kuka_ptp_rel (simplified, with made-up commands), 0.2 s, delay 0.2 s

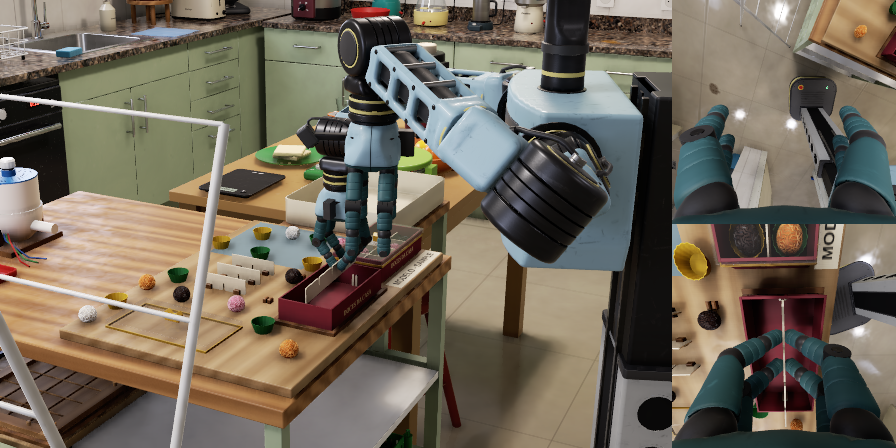R joints 85 52 -94 122 -97 88 92, 384 -167 94, -2 -5 -100, -93 36 0, 0, tips 19 -7 131, 19 7 131, -19 7 131, -19 -7 131. L joints 149 79 -113 132 -58 108 -34, 302 279 313, 0 0 -100, 0 -100 0, 112, tips 19 66 131, 19 -66 131, -19 -66 131, -19 66 131. Torso joints 734. Base. Camera 223 1393 708, 10 -94 -33, -99 -11 0

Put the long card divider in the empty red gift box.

R: PTP_REL {A1 -1.02, A2 0.54, A3 -0.57, A4 0.08, A5 -1.46, A6 -1.49, A7 -0.28}
L: PTP_REL {A1 -0.03, A2 0.05, A3 -0.03, A4 -0.05, A5 -0.07, A6 0.02, A7 -0.09}
